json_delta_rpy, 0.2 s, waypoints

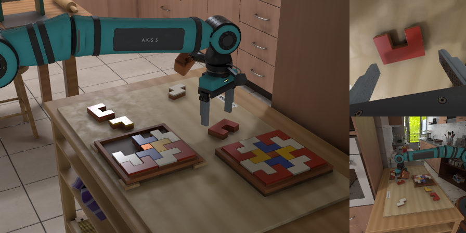R 933 166 62, 0 0 -100, -76 -65 1, 93. Camera 639 -1027 704, 13 87 -47, 99 -15 0

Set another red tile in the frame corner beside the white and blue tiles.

{"arm": {"position": {"x": 9.2, "y": 1.6, "z": -3.6}, "rotation": {"roll": -0.1, "pitch": 0.1, "yaw": 1.0}}}
